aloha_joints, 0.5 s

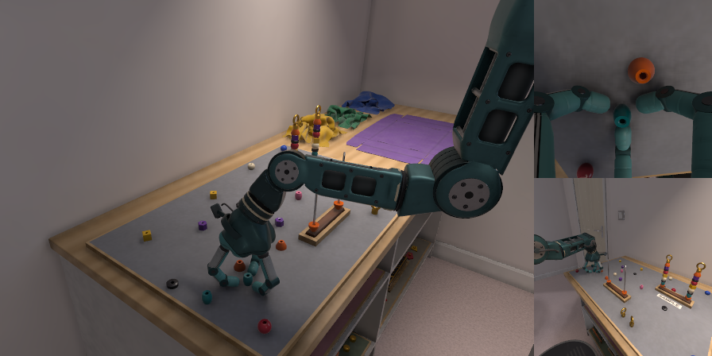R joints -24 0 95 19 -59 149, 399 172 11, 0 0 -100, -65 -76 0, 32, tips 0 -24 136, 21 12 136, -21 12 136. Torso joints 763. Base. Camera 45 607 510, 53 -73 -44, -80 -59 2
[-0.411, -0.003, 1.654, 0.333, -1.032, 2.602, 0.21, 0.000, -0.024, 0.136, 0.021, 0.012, 0.136, -0.021, 0.012, 0.136, 0.763, 0.000, 0.000, 0.000]

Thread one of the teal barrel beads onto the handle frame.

[-0.411, -0.003, 1.655, 0.333, -1.033, 2.602, 0.10, 0.000, -0.016, 0.137, 0.014, 0.008, 0.136, -0.013, 0.008, 0.136, 0.763, 0.000, 0.000, 0.000]
